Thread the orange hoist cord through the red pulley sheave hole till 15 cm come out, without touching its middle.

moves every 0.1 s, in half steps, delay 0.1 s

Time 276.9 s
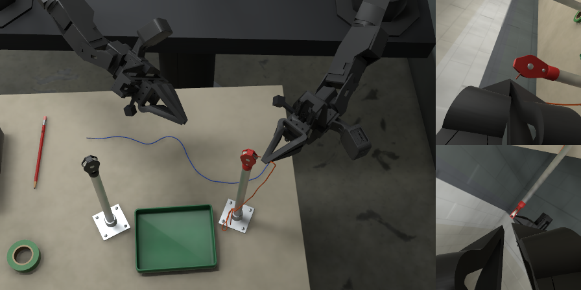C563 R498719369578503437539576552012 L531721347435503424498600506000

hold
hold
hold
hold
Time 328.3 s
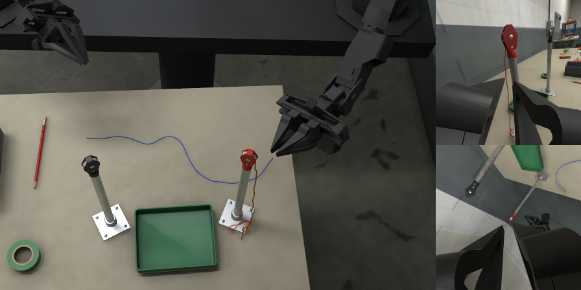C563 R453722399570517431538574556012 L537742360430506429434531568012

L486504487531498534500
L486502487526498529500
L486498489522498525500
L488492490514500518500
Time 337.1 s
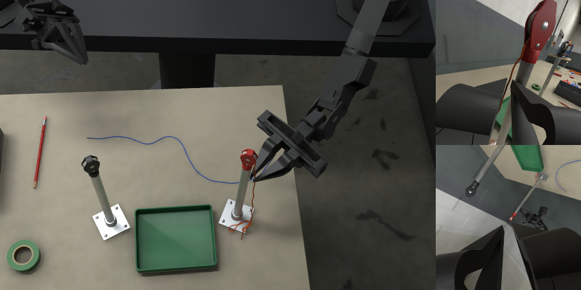C563 R453722400570517431538574556012 L528744349429509430430501571008

hold
L495478498497502504496
L493478499496502502500
hold
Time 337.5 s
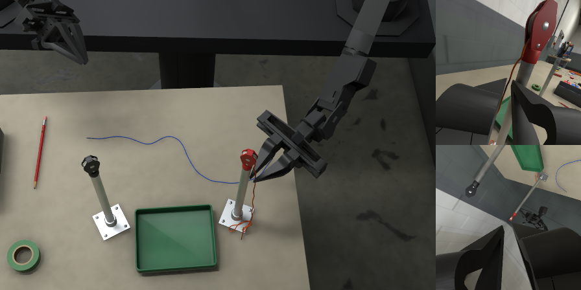C563 R453722400570517431538574556012 L528744349429509430430500572001

hold
hold
hold
hold
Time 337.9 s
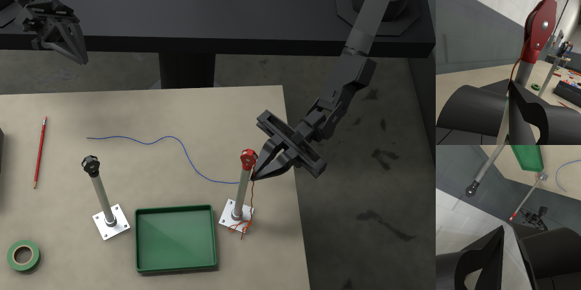C563 R453722400570517431538574556012 L528744349429509430430500572001

hold
hold
hold
hold
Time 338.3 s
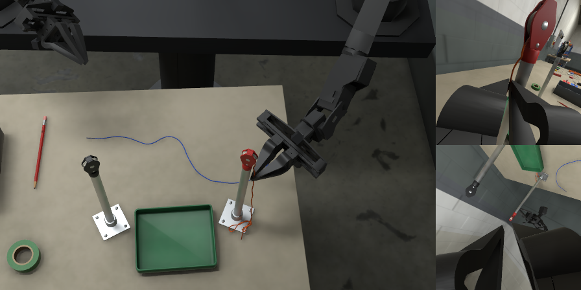C563 R453722400570517431538574556012 L528744349429509430430500572001

hold
hold
L498464501491502500500
L500450504487502496500
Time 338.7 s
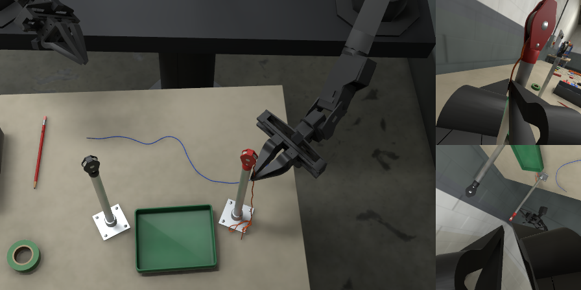C563 R453722400570517431538574556012 L528744349429510431430501572001

L511442504479502486500
L521432501470502477500
L532424497465502471500
L538424494461500468500
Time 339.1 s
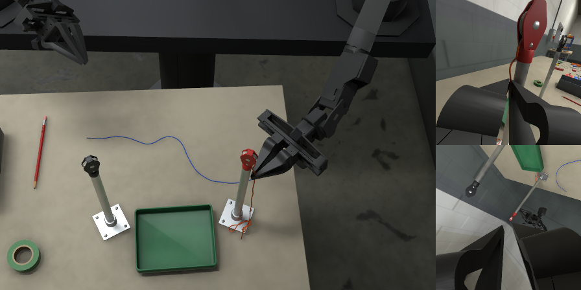C563 R453722400570517431538574556012 L529742349428511431433516572001

L539424493461500468500
L536422495461500468500
L532416497461500468500
L530412498461500468500
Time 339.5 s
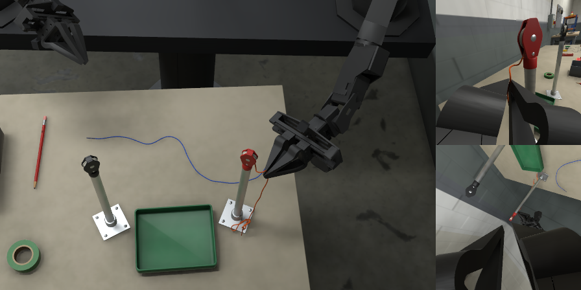C563 R453722400570517431538574556012 L534738348430513429439541568001

L529408499461500468500
L527406500460500469500
L522404500460500469500
L519404502460500469500
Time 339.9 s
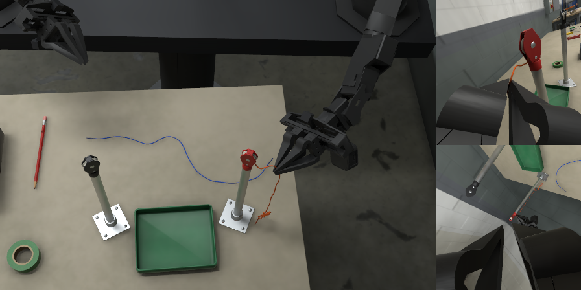C563 R453722400570517431538574556012 L538732348432515428450563560001

L512404505461500468500
L507402510460502469500
L502402513459502467500
L496402513459502467500
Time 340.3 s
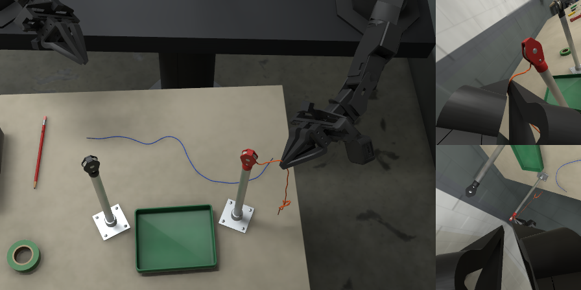C563 R453722400570517431538574556012 L540726348435516426465580548001

L492402515460502466500
L488402517461502468500
L488404520460502469500
L486406521460500469500
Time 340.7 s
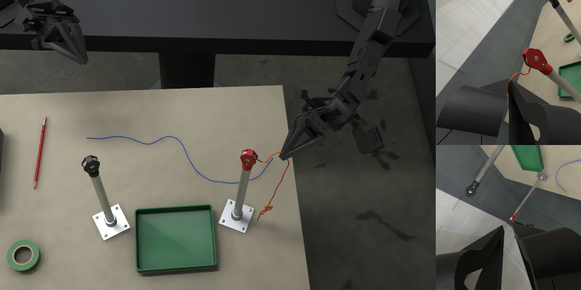C563 R453722400570517431538574556012 L538720349437516424483593534001

L488412520464500473500
L488416517469500480500
L494422514475500486500
L497430513479500490500
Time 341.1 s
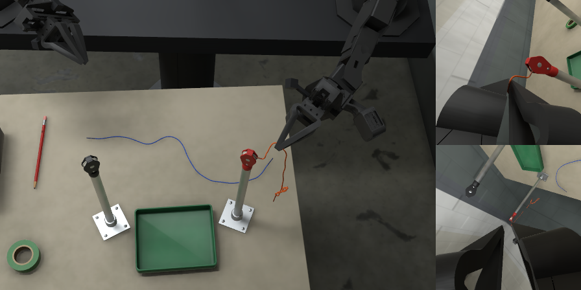C563 R453722400570517431538574556012 L536715351439515422497598521001

L501436511
hold
hold
hold
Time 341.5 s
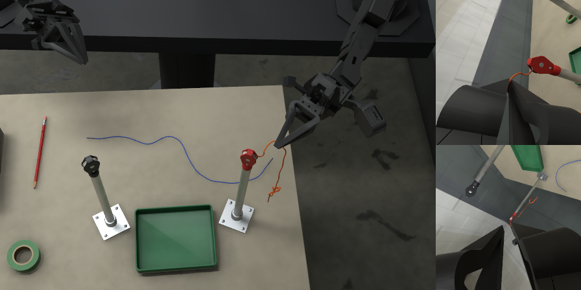C563 R453722400570517431538574556012 L536714351439516422501598519001

hold
hold
hold
hold
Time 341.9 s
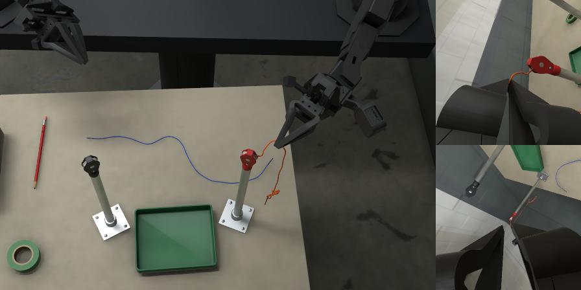C563 R453722400570517431538574556012 L536714351439516422501598519001

hold
hold
hold
hold
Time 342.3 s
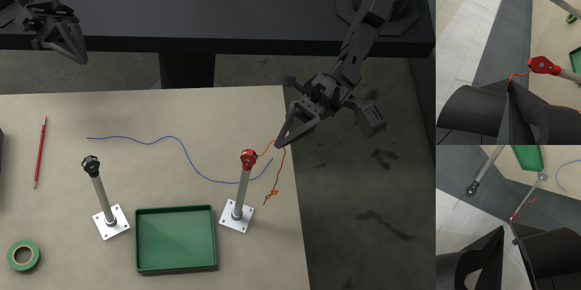C563 R453722400570517431538574556012 L536714351439516422501598519001

hold
hold
hold
hold
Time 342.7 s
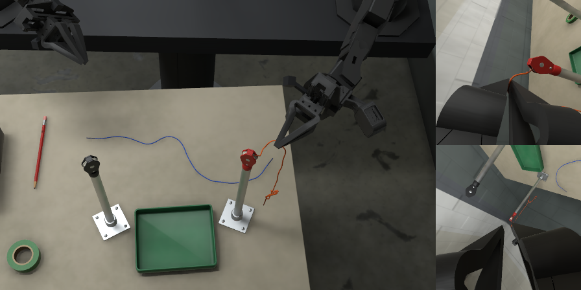C563 R453722400570517431538574556012 L536714351439516422501598519001

hold
hold
hold
hold
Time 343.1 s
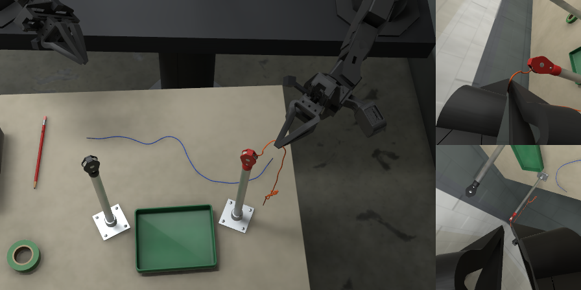C563 R453722400570517431538574556012 L536714351439516422501598519001

hold
hold
hold
hold
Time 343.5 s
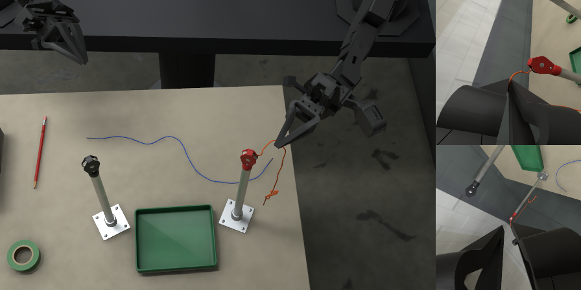C563 R453722400570517431538574556012 L536714351439515422501598519001

hold
hold
hold
hold
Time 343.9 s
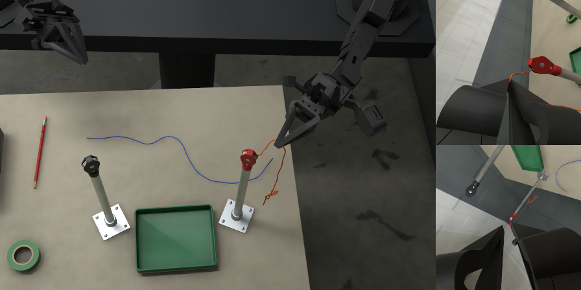C563 R453722400570517431538574556012 L536714351439515422501598519001

hold
hold
hold
hold
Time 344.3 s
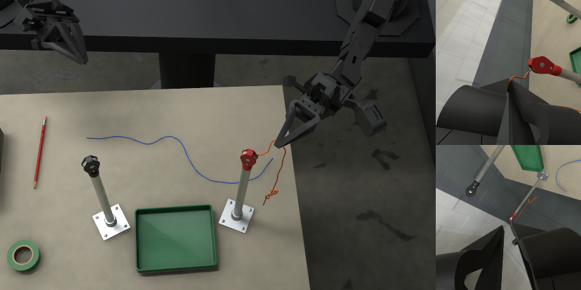C563 R453722400570517431538574556012 L536714351439515422501598519001

hold
hold
hold
hold
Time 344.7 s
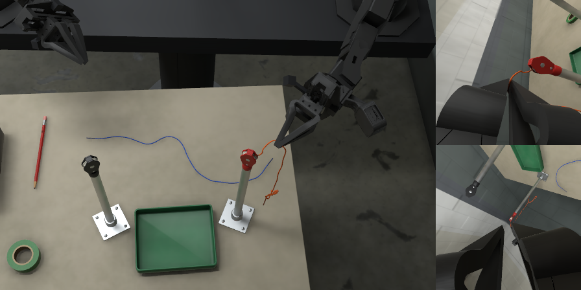C563 R453722400570517431538574556012 L536714351439515422501598519001

hold
hold
hold
hold
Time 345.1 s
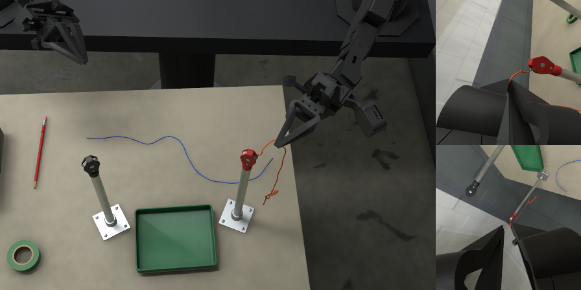C563 R453722400570517431538574556012 L536714351439515422501598519001

hold
hold
hold
hold
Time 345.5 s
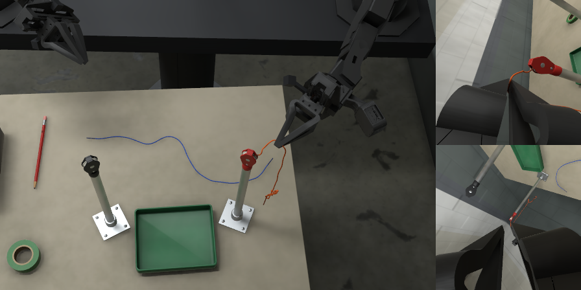C563 R453722400570517431538574556012 L536714351439515422501598519001

hold
hold
hold
hold
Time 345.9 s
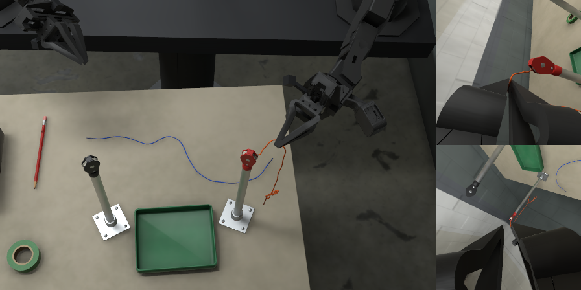C563 R453722400570517431538574556012 L536714351439515422501598519001

hold
hold
hold
hold
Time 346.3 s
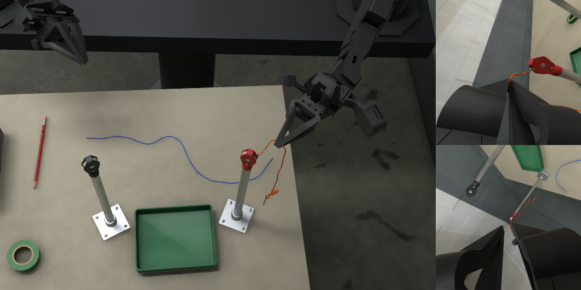C563 R453722400570517431538574556012 L536714351439515422501598519001

hold
hold
hold
hold
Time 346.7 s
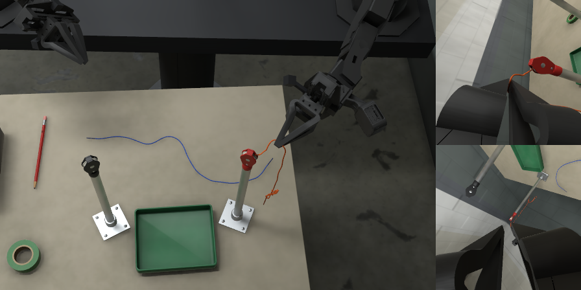C563 R453722400570517431538574556012 L536714351439515422501598519001

hold
hold
hold
hold
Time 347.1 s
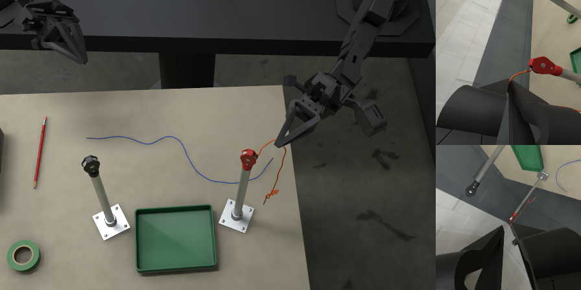C563 R453722400570517431538574556012 L536714351439515422501598518001

hold
hold
hold
hold
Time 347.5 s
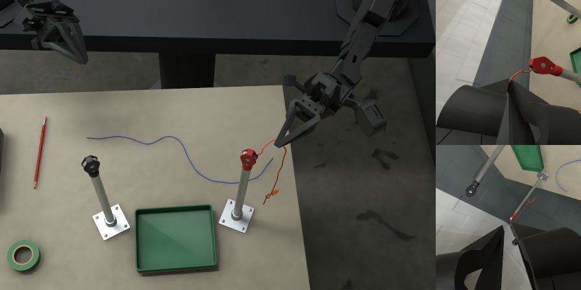C563 R453722400570517431538574556012 L536713351439515422501598518001

hold
hold
hold
hold
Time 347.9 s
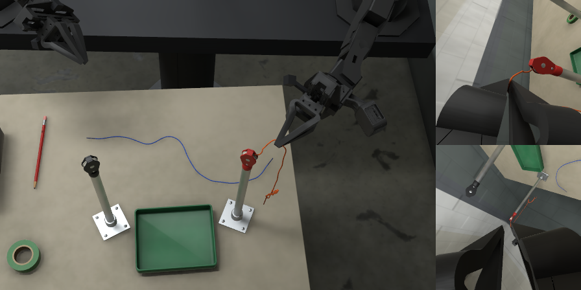C563 R453722400570517431538574556012 L536713351439515422501598518001

hold
hold
hold
hold
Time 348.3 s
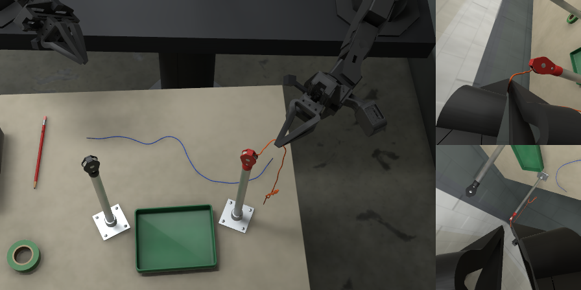C563 R453722400570517431538574556012 L536713351439515422501598518001

hold
hold
hold
hold
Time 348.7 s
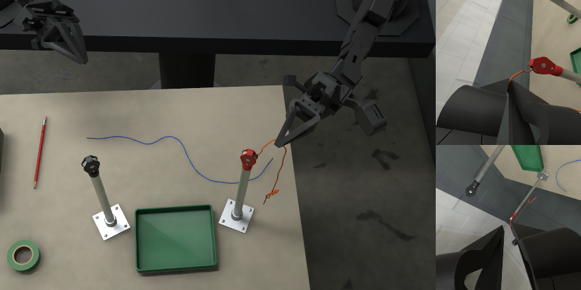C563 R453722400570517431538574556012 L536713351439515422501598518001

hold
hold
hold
hold
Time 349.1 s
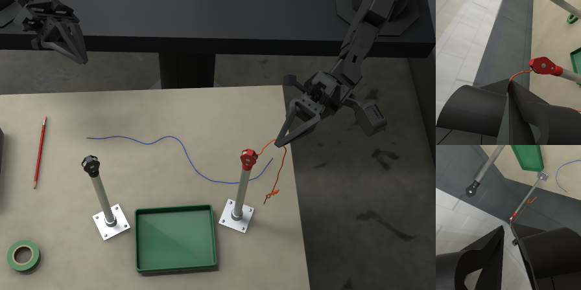C563 R453722400570517431538574556012 L536713351439515422501598518001

hold
hold
hold
hold
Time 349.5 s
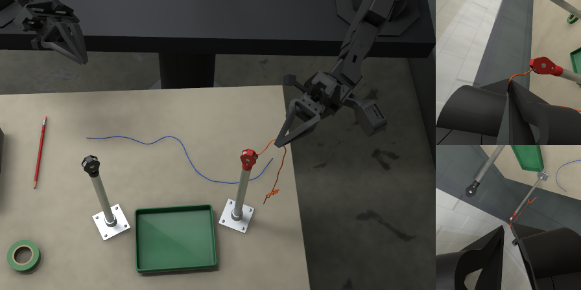C563 R453722400570517431538574556012 L536713351439515422501598518001

hold
hold
hold
hold
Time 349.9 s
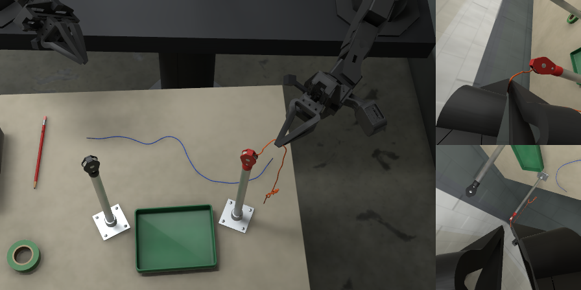C563 R453722400570517431538574556012 L536713351439515422501598518001

hold
hold
hold
hold
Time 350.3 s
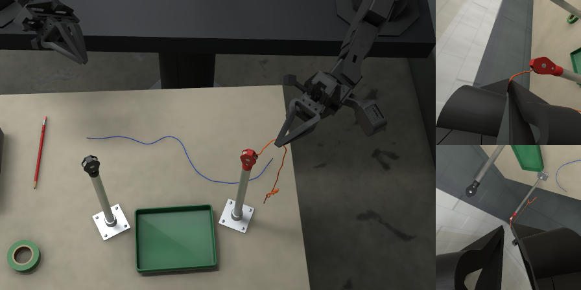C563 R453722400570517431538574556012 L536713351439515422501598518001

hold
hold
hold
R510490497500500496514 L499452512490502503500
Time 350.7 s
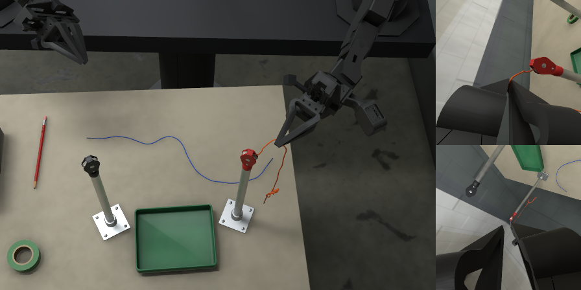C563 R453722400570517431538574556012 L536713351439515422501598518001

R522502491506500495500 L496452513
R544516484513500491500 L493454517
R563522479519498488500 L491458522492502502500
R573524476522500486500 L491460527
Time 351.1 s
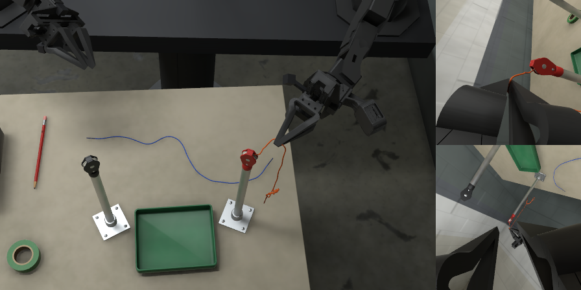C563 R458726398571520432540569561026 L535713351439515422502598517001

R577524474522500486500 L494462528
R577524474521500485500 L498460526
R575526475523502484500 L498462526
R575526475522502482500 L498462526
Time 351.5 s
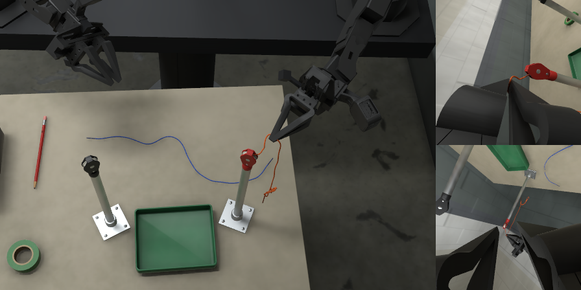C563 R469733394572524435544557570026 L534714354439515422502598517001

R575526475520502483500 L496464527
R577524474520502483500 L493464526
R576520473520504483500 L492464524
R579520473520504483500 L491462522
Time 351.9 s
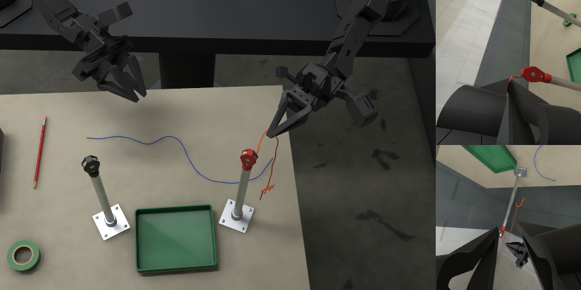C563 R480741390573527437549544575026 L532715356439515422503599517001

R579520473518504482500 L490464521
R579522473518504482500 L491466518
R579520473517506480500 L492470515496500505500
R577522474519506479500 L495474512497500504500
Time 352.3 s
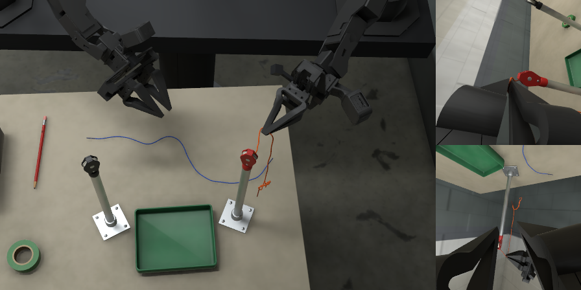C563 R492747386573529438554531578026 L531716357439515422502599517001

R578522476517506480500 L496478509
R579524475517506480500 L497484508496500502500
R580524473516506478500 L496488506498500501500
R580522473518506478500 L492490506498500501500
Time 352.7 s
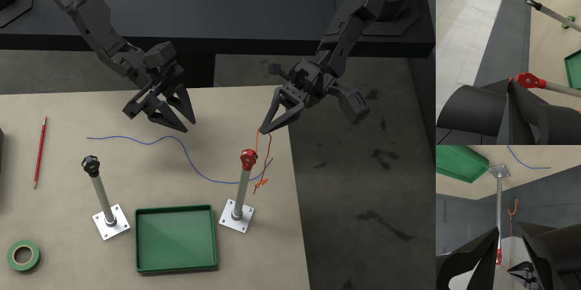C563 R503755382574529439559517579026 L530716358439515422502598517001

R580518473515506477500 L490492507
R570512475512506480500 L488492508
R560504481509504482500 L488492508
R543496487506502486500
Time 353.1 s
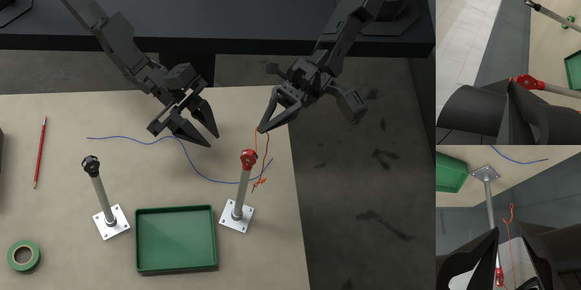C563 R514761378574527439563504578026 L529716358439515422502599517001

R530488489503502487500 L492492506
hold
R512478494
R510474497497500495500
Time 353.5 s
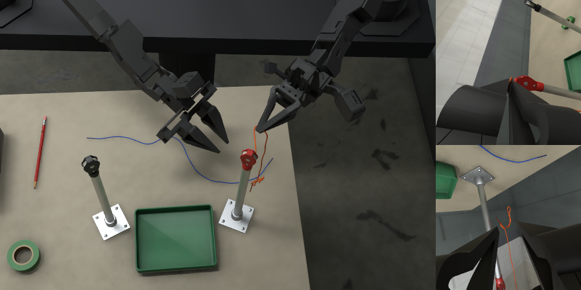C563 R516763377574527439564500577026 L529716359439515422502598517001

hold
hold
hold
hold
